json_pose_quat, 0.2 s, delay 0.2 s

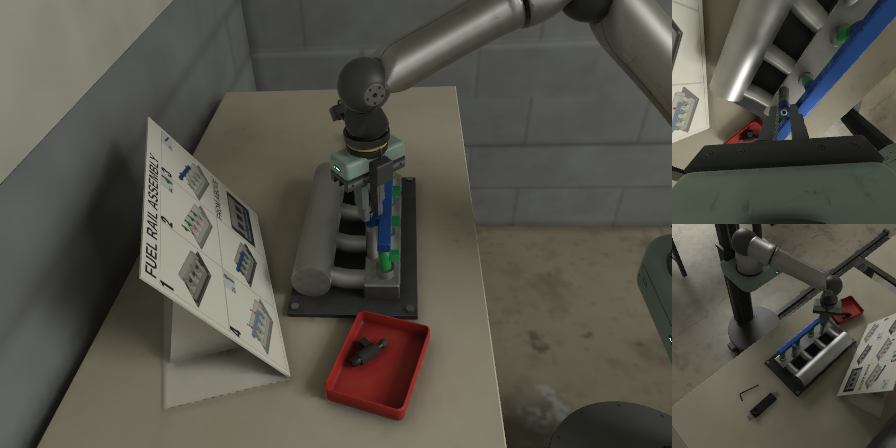R 604 -36 146, 0 0 -100, -77 -63 0, 16. Camera 542 708 729, 12 -77 -63, -99 -10 -8
{"arm": {"position": [0.604, -0.036, 0.146], "rotation": [0.000, -0.903, 0.429, 0.000], "gripper": 0.016}}

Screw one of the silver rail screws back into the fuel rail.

{"arm": {"rotation": [0.000, -1.000, 0.030, 0.000], "gripper": 0.000}}
